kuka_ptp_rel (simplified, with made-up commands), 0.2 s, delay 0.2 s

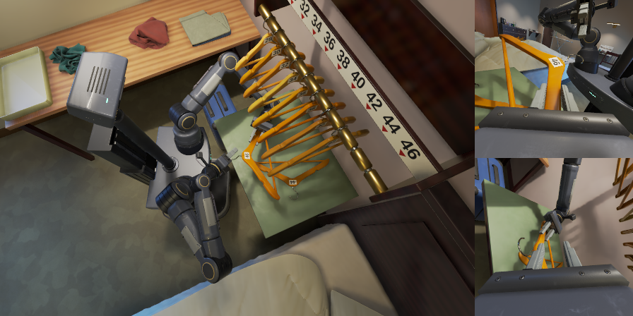R joints 44 65 112 147 74 -60 -8, 316 11 1020, 52 74 -43, 52 13 84, 38. L joints 39 58 33 88 20 84 62, 416 121 889, -41 -90 -14, -91 40 14, 29. Torso joints 452. Base. Camera 391 -331 1966, -5 32 -95, 100 3 -4

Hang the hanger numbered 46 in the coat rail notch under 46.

R: PTP_REL {A1 4.37, A2 1.83, A3 -2.62, A4 -1.09, A5 2.53, A6 2.73, A7 -12.85}
L: PTP_REL {A1 -2.25, A2 2.31, A3 0.43, A4 -3.32, A5 -1.64, A6 4.49, A7 -0.35}
L: GRIP(0.0)
SET_torso({t1 0.8})
